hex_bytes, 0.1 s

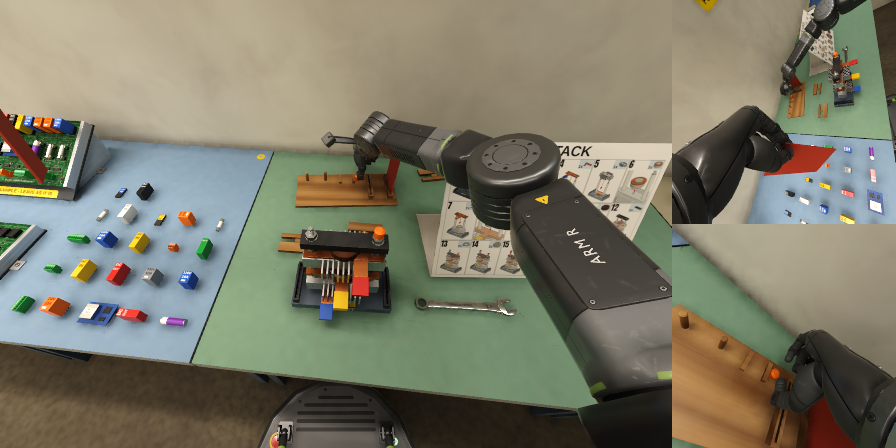R 69 525 609, 0 100 0, -1 0 100, 16, tips 17 25 107, 17 69 108, 6 44 75, -10 40 66, -21 39 59. L -403 106 301, 0 100 0, -87 0 -50, 0, tips 15 -39 124, 20 -52 126, 5 -51 124, -13 -47 122, -27 -49 109. Base. Head 0 48. Camera 562, 0 79 62, 100 0 0

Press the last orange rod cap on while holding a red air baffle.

805804864800800800D62800800800800800800800800800800800800800800800800800800800800800FFF800800800800800800800800800800800800800800800800800800800800
